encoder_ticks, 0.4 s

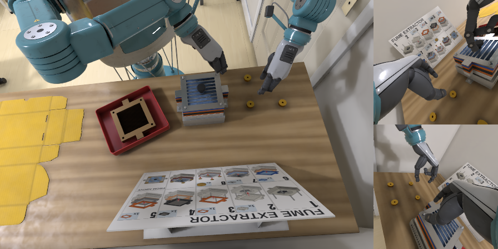R joints 116 6 -98 112 -123 80 -66, 469 88 168, 8 22 -97, 100 3 9, 25, tips 16 19 124, 15 74 125, 6 44 74. L joints 82 43 -60 84 96 -68 -13, 587 172 137, -13 -19 -97, -64 77 -6, 25, tips 15 -19 125, 15 -74 125, 6 -44 74. Torso joints 225. Base. Camera 778 -172 705, -35 14 -92, 56 82 -9
3370,2118,929,3317,648,2957,1296,25,16,19,124,15,74,125,6,44,74,2978,2543,1369,3004,3136,1278,1899,25,15,-19,125,15,-74,125,6,-44,74,225,0,0,2048

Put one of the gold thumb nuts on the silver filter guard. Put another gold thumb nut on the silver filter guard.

3310,1993,939,3103,667,2859,1023,25,16,19,124,15,74,124,6,44,74,2991,2493,1371,2825,3157,1216,1617,25,16,-20,124,16,-74,125,6,-44,73,225,0,0,2048
